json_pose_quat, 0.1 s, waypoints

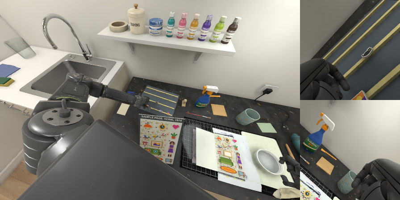R 378 -379 234, 28 9 -96, 91 28 30, 22, tips 14 15 90, 14 63 92, 6 37 62, -8 34 55, -18 33 50. L 464 285 27, 0 0 -100, -99 -14 0, 14, tips 14 -21 90, 14 -58 91, 6 -37 62, -8 -33 55, -18 -32 50. Base. Head 31 54. Camera 114 38 694, 50 30 -81, 52 -85 0
{"right": {"position": [0.378, -0.379, 0.234], "rotation": [0.088, 0.588, 0.795, 0.121], "gripper": 0.022, "thumb": [0.014, 0.015, 0.090], "index": [0.014, 0.063, 0.092], "middle": [0.006, 0.037, 0.062], "ring": [-0.008, 0.034, 0.055], "little": [-0.018, 0.033, 0.050]}, "left": {"position": [0.464, 0.285, 0.027], "rotation": [0.001, -0.754, 0.657, 0.001], "gripper": 0.014, "thumb": [0.014, -0.021, 0.090], "index": [0.014, -0.058, 0.091], "middle": [0.006, -0.037, 0.062], "ring": [-0.008, -0.033, 0.055], "little": [-0.018, -0.032, 0.050]}, "base": [0.000, 0.000, 0.000], "head": [0.549, 0.950]}

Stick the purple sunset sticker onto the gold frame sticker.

{"right": {"rotation": [0.087, 0.587, 0.796, 0.121], "gripper": 0.023}, "left": {"position": [0.463, 0.285, 0.009], "rotation": [0.001, -0.754, 0.657, -0.001], "thumb": [0.014, -0.020, 0.090], "index": [0.014, -0.057, 0.091]}, "head": [0.534, 0.938]}
